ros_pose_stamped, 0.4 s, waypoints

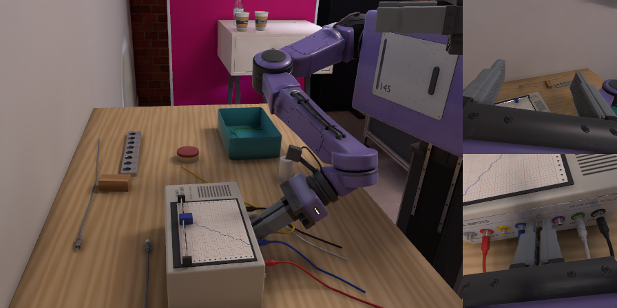R 526 72 841, 78 -23 -58, -29 -96 0, 9. L 430 197 1233, 71 -70 -7, -71 -71 -2, 94. Base. Camera 859 617 1297, -40 -81 -43, -90 43 3
right_pose: {position: {x: 0.5257, y: 0.0719, z: 0.8410}, orientation: {x: 0.879, y: -0.128, z: 0.455, w: 0.067}}
right_gripper: {position: 0.0095}
left_pose: {position: {x: 0.4303, y: 0.1970, z: 1.2332}, orientation: {x: 0.673, y: -0.287, z: 0.633, w: 0.253}}
left_gripper: {position: 0.0940}
base: {forward: 0.0000, left: 0.0000, turn_left: 0.000}

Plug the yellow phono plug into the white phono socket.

right_pose: {position: {x: 0.5229, y: 0.0726, z: 0.8419}, orientation: {x: 0.875, y: -0.129, z: 0.462, w: 0.066}}
right_gripper: {position: 0.0245}
left_pose: {position: {x: 0.4293, y: 0.1971, z: 1.2333}, orientation: {x: 0.673, y: -0.287, z: 0.633, w: 0.253}}
base: {forward: -0.0002, left: 0.0000, turn_left: 0.000}
